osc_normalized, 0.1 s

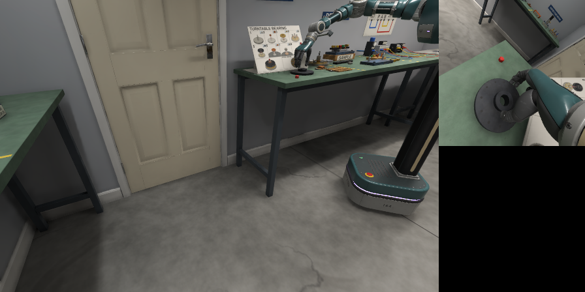R 650 8 903, 1 2 -100, 57 82 2, 70, tips 15 4 124, 24 89 126, 7 90 126, -10 40 66, -21 39 59. Base. Camera 701 1440 1100, 29 -82 -50, -95 -32 -2

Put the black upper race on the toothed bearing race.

[-0.006, -0.007, -0.010, 0.000, 0.000, 0.000, -0.46, 0.000, 0.000, 0.000, 0.000, 0.000, 0.000, 0.000, 0.000, 0.000, 0.000, 0.000, 0.000, 0.000, 0.000, 0.000, 0.000, 0.000, 0.000]
